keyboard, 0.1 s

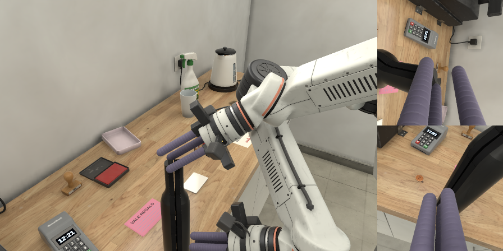R 18 528 388, -81 46 37, -20 -81 55, 9. L -42 368 472, -83 55 -4, -55 -83 -3, 29. Camera 680, 0 52 86, 100 0 0

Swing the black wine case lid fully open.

R> x9 L> a2 f1 x11
